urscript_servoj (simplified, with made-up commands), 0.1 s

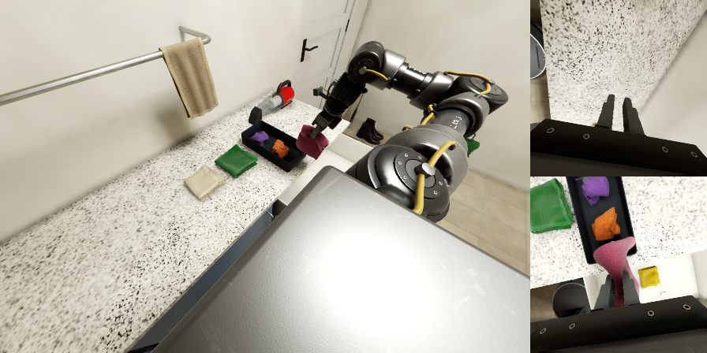R joints 105 103 -95 117 -83 -5 -77, 333 -613 454, 30 -3 -95, 0 -100 4, 15. L joints 124 58 -119 142 -62 -15 84, 457 294 517, 47 -17 -87, 88 11 46, 16. Torso joints 805. Base. Head -48 52. Camera 100 -57 906, 41 -46 -79, -74 -67 0
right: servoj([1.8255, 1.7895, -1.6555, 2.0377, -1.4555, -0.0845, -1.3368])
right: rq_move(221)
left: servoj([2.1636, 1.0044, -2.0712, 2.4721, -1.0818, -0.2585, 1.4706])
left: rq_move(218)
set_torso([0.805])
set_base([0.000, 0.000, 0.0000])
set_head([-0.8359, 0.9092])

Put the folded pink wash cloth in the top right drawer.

right: servoj([1.6454, 1.8584, -1.5616, 2.0167, -1.4265, -0.1060, -1.4286])
right: rq_move(234)
left: servoj([2.1607, 1.0027, -2.0721, 2.4727, -1.0810, -0.2626, 1.4715])
set_torso([0.806])
set_head([-0.8331, 0.9090])
